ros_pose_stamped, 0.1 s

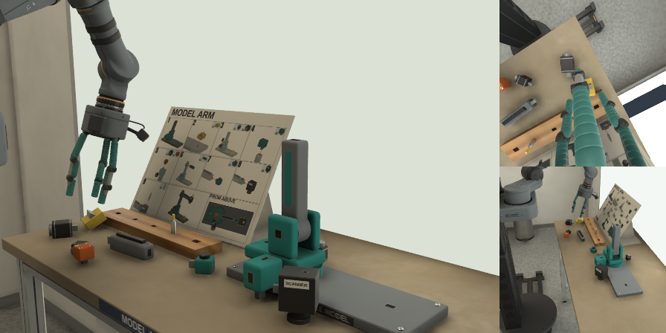R 449 265 84, -27 7 -96, -20 97 13, 71. Base. Camera -134 -855 373, 69 70 -19, 71 -70 -1
pose: {position: {x: 0.4486, y: 0.2654, z: 0.0844}, orientation: {x: 0.109, y: -0.984, z: -0.050, w: 0.134}}
gripper: {position: 0.0707}
base: {forward: 0.0000, left: 0.0000, turn_left: 0.000}

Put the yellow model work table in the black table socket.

pose: {position: {x: 0.4489, y: 0.2683, z: 0.0766}, orientation: {x: 0.109, y: -0.984, z: -0.056, w: 0.127}}
